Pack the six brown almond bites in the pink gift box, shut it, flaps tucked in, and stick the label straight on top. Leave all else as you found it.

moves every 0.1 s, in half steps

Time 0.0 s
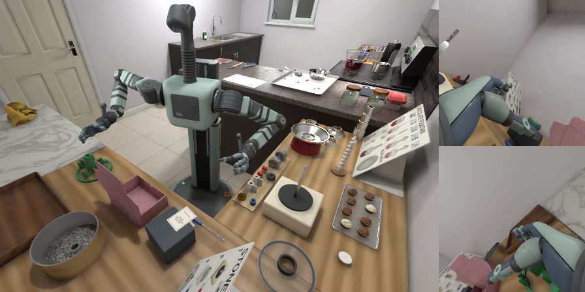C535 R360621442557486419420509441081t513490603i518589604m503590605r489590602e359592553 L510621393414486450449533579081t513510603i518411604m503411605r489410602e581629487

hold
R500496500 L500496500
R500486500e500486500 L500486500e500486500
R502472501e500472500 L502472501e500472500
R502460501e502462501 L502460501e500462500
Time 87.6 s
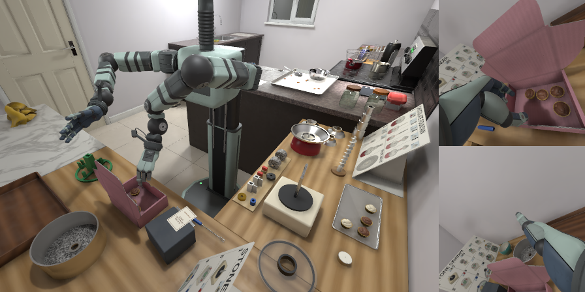C535 R399581392568510428427510433024t547587562i522619583m504628586r485621582e368561510 L432633384478598500507501600027t512488604i513434606m505464562r492466555e486539395

L599476449498486503500e576478458
L597476451498486503500
L596476452498486503500
L598474454498486503500
L600472455498486503500
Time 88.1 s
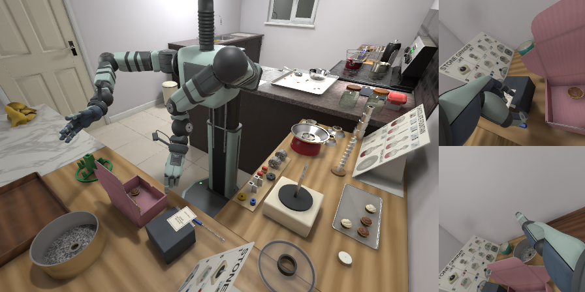C535 R399581392568510428427510433024t547587562i522619583m504628586r485621582e368561510 L458626370475597495493503600027t512488604i513434606m505464562r492466555e509532386

L601470456498486503500
L600470458499486502500e613490488
L600470458499486502500
L600468458498486503500
L599468459498486503500
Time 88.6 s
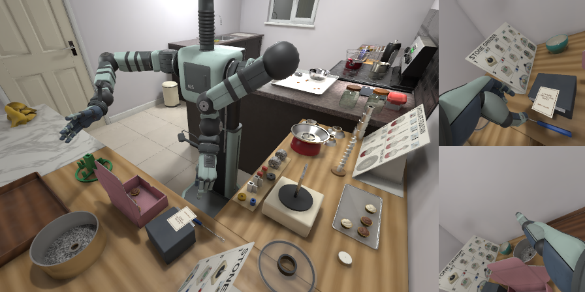C535 R399581391568510428427510433024t547587562i522619583m504628586r485621582e368561510 L487617356473596490479504598027t512488604i513434606m505464562r492466555e540529385

L599468462498486503500
L601466463498486503500
L603468464498486503500e621544543
L603470467499486504500e617566549
L605474471499486504500e608588555
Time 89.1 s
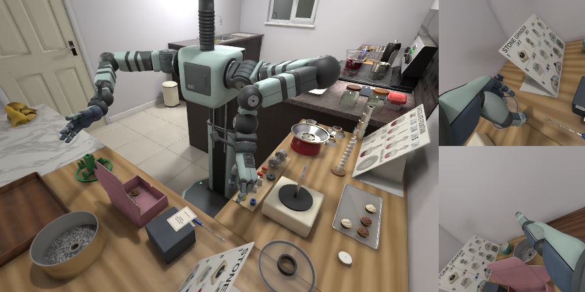C535 R399581391568510428427510433024t547587562i522619583m504628586r485621582e368561510 L514608345470594485466504594027t512488604i513434606m505464562r492466555e574539395

L597480480498486503500e586606552
L581488488499488502500
L569492492499490502500e535594534
L569494495499490502500e527570538
L587494497499488502500e532556552
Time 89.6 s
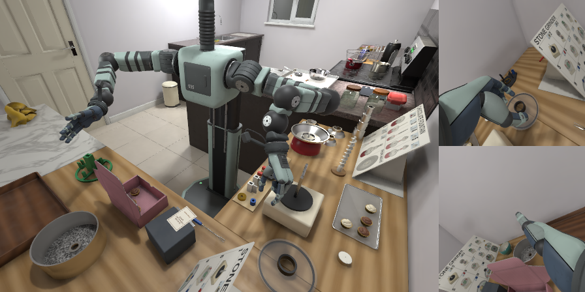C535 R399581391568510427427510433024t547587562i522619583m504628586r485621582e368561510 L536606341470593481457505590027t512488604i513434606m505464562r492466555e590566408

L602494500498486503500e533552562
L609498505497484505500e531548570
L611504509497484505500e526534572
L607508514498486503500e525520573
L606514520498486503500e526508581
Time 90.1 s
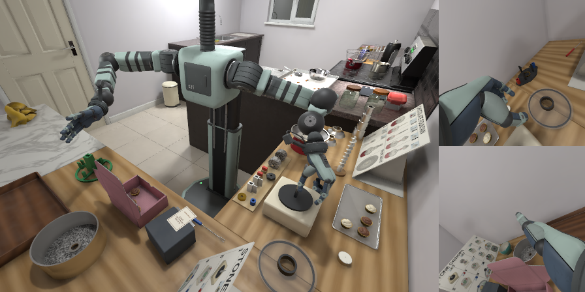C535 R400581391568510428427510433024t547587562i522619583m504628586r485621582e368561510 L566607343469592475445504583027t512488604i513434606m505464562r492466555e598577427

L605516524498486503500e523494582
L604520529498486503500e517498577
L603522530498486503500
L603526530498486503500
L600530531498486503500
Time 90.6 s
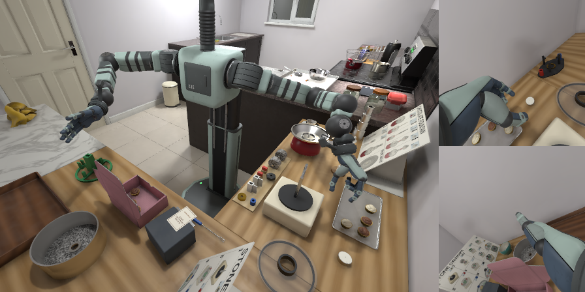C535 R399581391568510428427510433024t547587562i522619583m504628586r485621582e368561509 L594613349470590470434503575027t512488604i513434606m505464562r492466555e602579447

L599532532497486505500
L598536534498486503500
L594540536498486503500
L591546537498486503500e491522528
L589550540498486503500
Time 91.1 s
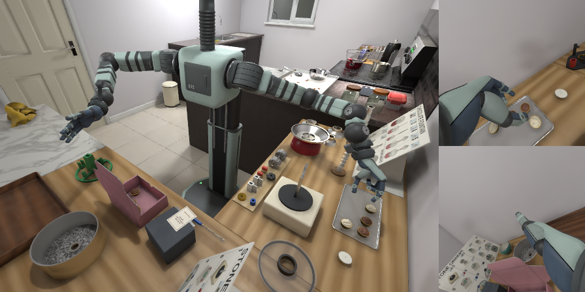C535 R399581391568510428427510433024t547587562i522619583m504628586r485621582e368561509 L621625358471589464425502566027t512488604i513434606m505464562r492466555e600584458

L584556541498486503500
L577562539498484503500
L566570534498484503500
L552572527498488503500
L527562517499490502500e488530492
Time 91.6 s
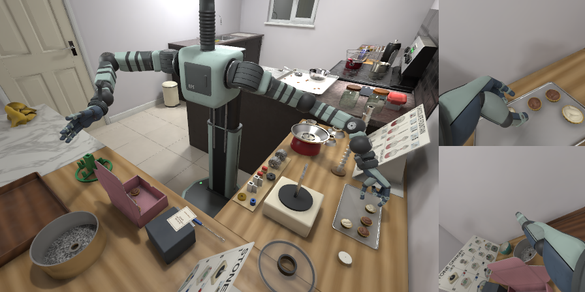C535 R399581391568510428427510433024t547587562i522619583m504628586r485621582e368561509 L638641365472587459418500557027t512488604i513434606m505464562r492466555e598589459

L507544507e487528494
L498522503500496500500e492516497
L499504502
hold
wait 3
L498496503
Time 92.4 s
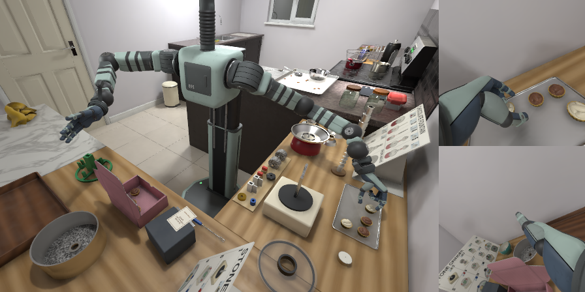C535 R399581391568510428427510433024t547587562i522619583m504628586r485621582e368561509 L639647366473587458416500554027t512488604i513434606m505464562r492466555e596592458

hold
hold
L497500501
L495508489t500503500i500496500
L493516475t500504500
L490520466
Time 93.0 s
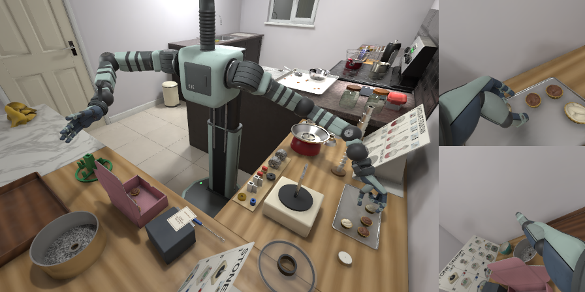C535 R399581391568510427427510433024t547587562i522619583m504628586r485621582e368561509 L638649363473587458416500554030t512490604i513431606m505464562r492466555e596593456

L488522465
L489524470498500499500i500499500
L490524479
L492522487
L495518494
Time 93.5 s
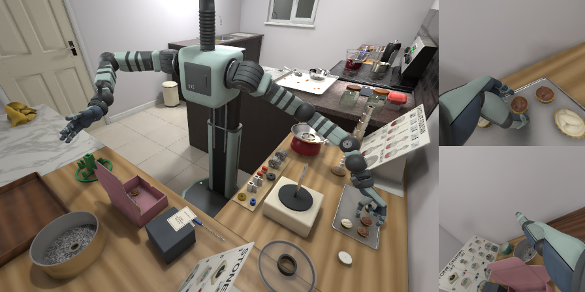C535 R399581391568510428427510433024t547587562i522619583m504628586r485621582e368561509 L635656356473587458416500554033t512492604i513430606m505464562r492466555e594596449

hold
L499500502
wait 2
Lt500496500i500502500
Lt500495500i500504500
Lt500495500
Lt500495500i500504500
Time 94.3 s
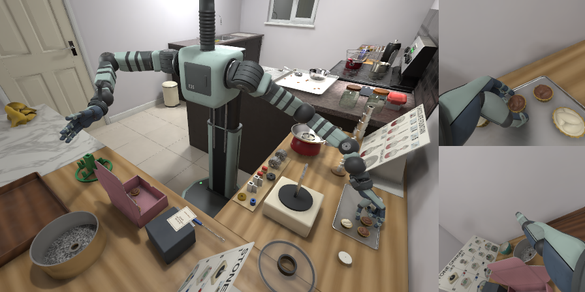C535 R399581391568510427427510433024t547587562i522619583m504628586r485621582e368561509 L635657355473587458416500554028t513488604i513432606m505464562r492466555e594597448

Lt500496500i500505500
Lt500496500i500505500
Lt500496500i500506500
Lt500496500i500506500
Lt500496500i500507500
